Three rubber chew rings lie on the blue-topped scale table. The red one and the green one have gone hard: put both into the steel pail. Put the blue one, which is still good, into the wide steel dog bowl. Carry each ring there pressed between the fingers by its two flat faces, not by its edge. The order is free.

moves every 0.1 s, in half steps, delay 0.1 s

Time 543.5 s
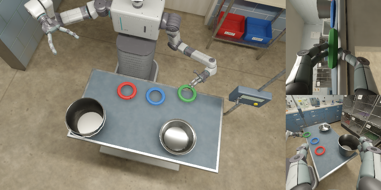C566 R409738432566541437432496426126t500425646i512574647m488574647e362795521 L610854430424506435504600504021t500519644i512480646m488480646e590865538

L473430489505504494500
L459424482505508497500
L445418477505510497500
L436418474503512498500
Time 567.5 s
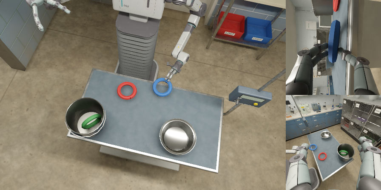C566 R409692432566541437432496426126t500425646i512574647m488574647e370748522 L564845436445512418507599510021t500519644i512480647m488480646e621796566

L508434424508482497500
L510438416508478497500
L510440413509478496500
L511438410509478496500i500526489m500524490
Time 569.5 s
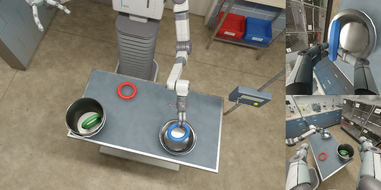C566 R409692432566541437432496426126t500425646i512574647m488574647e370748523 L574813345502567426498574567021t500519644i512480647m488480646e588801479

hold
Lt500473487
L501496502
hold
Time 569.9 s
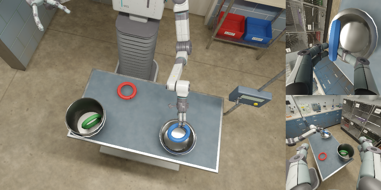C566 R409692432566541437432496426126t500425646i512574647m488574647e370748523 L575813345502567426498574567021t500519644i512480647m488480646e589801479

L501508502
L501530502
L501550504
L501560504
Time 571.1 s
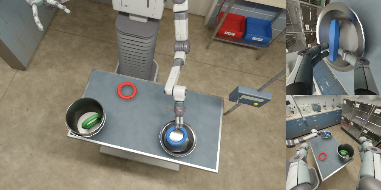C566 R408692432566541437432496426126t500425646i512574647m488574647e370748523 L574832346502566425498575566021t500520645i512482646m488481645e587805483

hold
L501498502500500500500t500471485i500524490
hold
hold
L504498502
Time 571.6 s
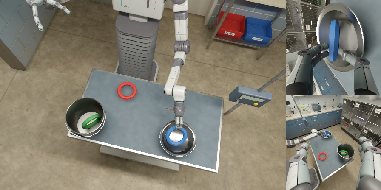C566 R409692432566541437432496426126t500425646i512574647m488574647e370748523 L574832345502565424498576565021t500520645i512482646m488481645e587805483

hold
L501496502500500500500
hold
hold
hold
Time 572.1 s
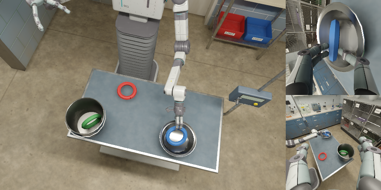C566 R409692432566541437432496426126t500425646i512574647m488574647e370748523 L574832345502565424498576565024t500522646i512481646m488481646e587805484

hold
Lt500484494i500513496m500511497
Lt500499500i500501500m500501500
Lt500501500i500499500m500499500
Lt500501500i500498500m500498500
Lt500501499i500498500m500498500
L501498502t500501499i500498500m500498500
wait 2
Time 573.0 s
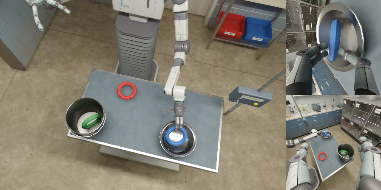C566 R409692432566541437432496426126t500425646i512574647m488574647e370748523 L574832345502566424498576566029t500524645i512478646m488478646e587805483

L503494508503500501500t500505500i500494500m500495500
L504490517t500512500i500488501m500489501
L504478527503500501500t500514500i500488501m500489501
L501464536t500513499
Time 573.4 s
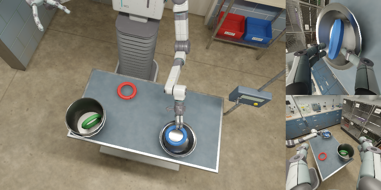C566 R409692432566541437432496426126t500425646i512574647m488574647e370748523 L574829349502567426498574567051t500537645i512468647m488468647e588806485

L501452540m500495500
L500454542t500500501
L499460534t500496501
L502470523t500495501
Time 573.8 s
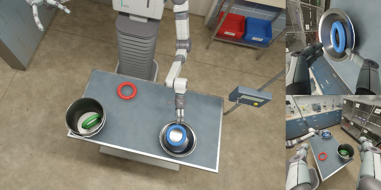C566 R409692432566541437432496426126t500425646i512574647m488574647e370748523 L574821356502567426498574567057t500539645i512466647m488465647e591808490

L502484513
L502492506
hold
hold
hold
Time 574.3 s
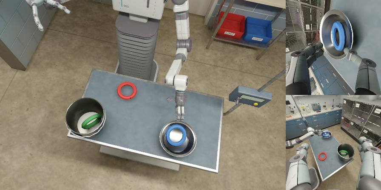C566 R409692432566541437432496426126t500425646i512574647m488574647e370748523 L574819358502567426498574567054t500537646i512466647m488465647e591808490

hold
hold
L502496503
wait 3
R514520500499496506500t500505500i500495500m500495500 L497482517503502501500
R529544497498494511500t500511500i500489500m500489500 L492464535504506499500
R541566493497490517500t500512500i500489500m500489500 L488448550504508499500
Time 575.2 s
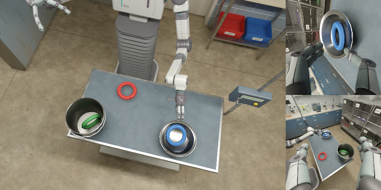C566 R411697431566543438434493425121t500430646i512568647m488568647e370750523 L573816361501568427500573568054t500537646i512466647m488465646e593809491

R549578493496488519500t500510499i500489499m500489499 L485438559506510501500
R555588491498486521500t500507500i500489500m500489500 L482430566507512500500
R555590491499486523500t500506500i500489500m500489500 L482428569507514500500
R556590490499488523500t500505500i500488500m500488500 L482428569507514500500
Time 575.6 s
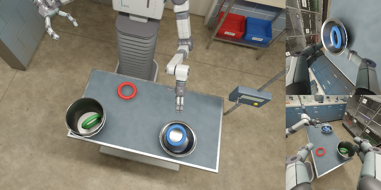C566 R420713429565550443442484420099t500440646i512556647m488556647e371757525 L570804373496571430505571571054t500537646i512466647m488465646e596809494

R556590490498488521500t500506500i500489500m500489500 L482430569507512500500
R556594490496486522500t500507500i500489500m500489500 L481426571507512500500
R556594490496486522500t500508500i500488500m500488500 L480428570507512500500
R556592490497486524500t500509500i500495500m500495500 L483436560507512500500
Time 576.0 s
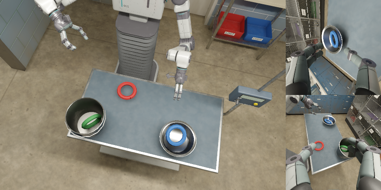C566 R432733427561560448454473415078t500448646i512543647m488543647e373764525 L566789388490574434512567573054t500537646i512466647m488465646e597808493

R555590491499486523500t500509500i500495500m500495500 L487448548507510500500
R555590491498486521500t500509500i500496500m500496500 L492464535504506499500
R556594490496486522500t500509500 L496476522503504501500
R556590490496488522500t500502499i500495499m500495499 L498488511
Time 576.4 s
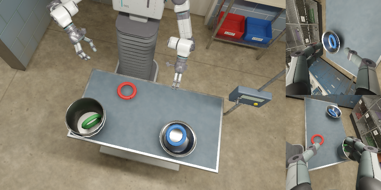C566 R443754424556569453468466412061t500458646i512537647m488537647e376769523 L563780397486577437517564575054t500537646i512466647m488465646e597807491

R556590490497488524500t500512498i500489498m500489498
R555592491499486523500t500501500i500499500m500499500
R555592491498486521500t500502501i500503501m500503501
R555592491496486522500t500498501
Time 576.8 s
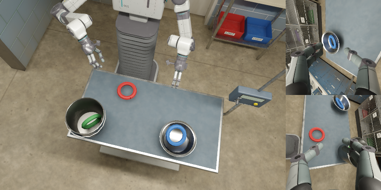C566 R456777421547577458485459410050t500464645i512532646m488532646e382775518 L563779397485577438517564575054t500537646i512466647m488465646e597807490

R558594492496486522500i500503500m500503500
R555592491496488522500
R555590491496488522500
R555592491497486524500
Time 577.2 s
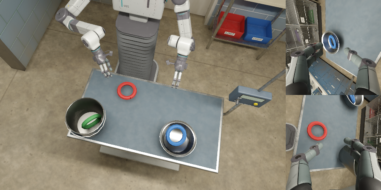C566 R467795419539583460499456410054t500464646i512535647m488535647e389780514 L563779397485577438517564575054t500537646i512466647m488465646e597807490

R555594491497486524500
R555592491498488521500
R555590491498488521500e547516473
R555590491496486522500
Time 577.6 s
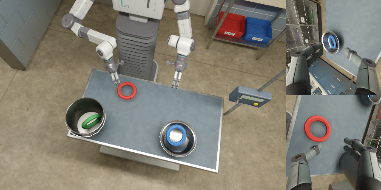C566 R478815417529588462515457411054t500464646i512535646m488535646e399785508 L563779397485577438517564575054t500537646i512466647m488465646e597807490

R553590492496486522500
R549582493496488519500
R540568494497490517500
R527548496498494511500
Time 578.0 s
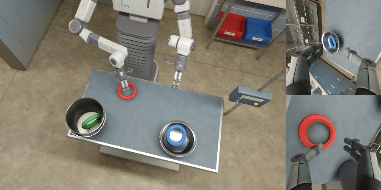C566 R489834414518591462531458414054t500464646i512535646m488535646e411789503 L563779397485577438517564575054t500537646i512466647m488465646e597807490

R516528499497496507500
R506510501
L498496504
hold
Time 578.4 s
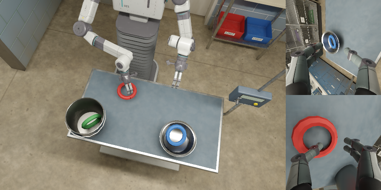C566 R492840413515591462535459416054t500464646i512535646m488535646e414790502 L563779397485577438517564575054t500537646i512466647m488465646e597807490

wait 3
L497496502
L495496503
hold
hold
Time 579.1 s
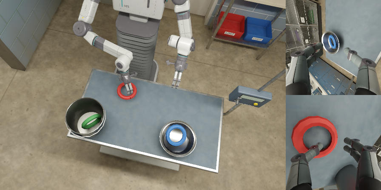C566 R492840413515591462535459416054t500464646i512535646m488535646e414790502 L563779397485577438517564575054t500537646i512466647m488465646e597807490

hold
R498512504
R498528504
R497538509
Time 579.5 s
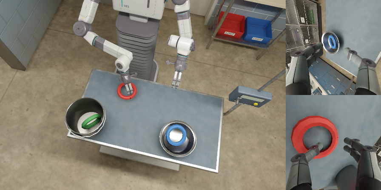C566 R492844414515591462535459416054t500464646i512535646m488535646e414791503 L563779397485577438517564575054t500537646i512466647m488465646e597807490

R495540513502500499500
R491536526503500501500e491508511
R488526535
R483512549
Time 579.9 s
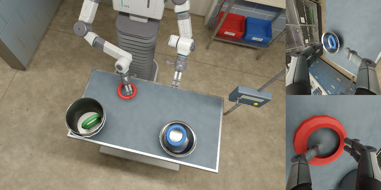C566 R490851419515592463535460415052t500466646i512535646m488535646e412793506 L563779397485577438517564575054t500537646i512466647m488465646e597807490

R478504564503500501500
R474504571t500497500
R475504573t500496500
R475502576t500495500
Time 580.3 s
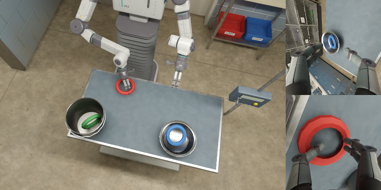C566 R486851433515592464535461415050t500467645i512535646m488535646e404795514 L563779397485577438517564575054t500537646i512466647m488465646e597807490

R475502573t500494500
R476496568497500499500t500494500
R479490558496500498500t500494500e461494539
R485476542492500496500
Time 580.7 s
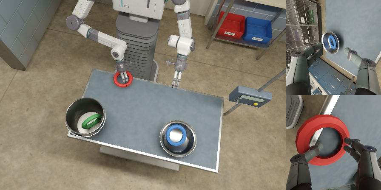C566 R482850445515592463535460415055t500463645i512535646m488535646e396795523 L562779397485577438517564575054t500537646i512466647m488465646e597807490

R491464528487500495500
R495460528483500493500t500500501
R497464534477500492500t500503500
R495476549473500489500
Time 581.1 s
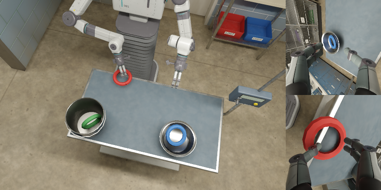C566 R480843451520585452532448421057t500461646i512535646m488535646e389794532 L562779397485577438517564575054t500537646i512466647m488465646e597807490

R494490562469500487500
R491500565465500485500
R489506561465500485500
R488514550468500486500
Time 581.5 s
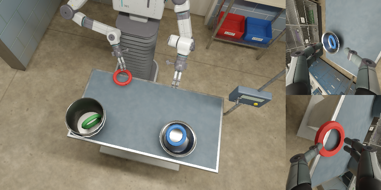C566 R479842463527569433526428436055t500463645i512535646m488535646e383794552 L562779398485577438517564575054t500537646i512466647m488465646e597807490

R489516534473500489500e487492562
R493514522480500492500
R496508515487498495500
hold
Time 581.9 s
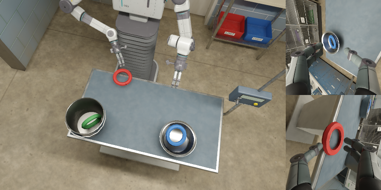C566 R477845468532556424522417448055t500463645i512535646m488535646e381793562 L562779397485577438517564575054t500537646i512466647m488465646e597807490

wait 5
R501498502
hold
hold
hold
R499506503491502497500
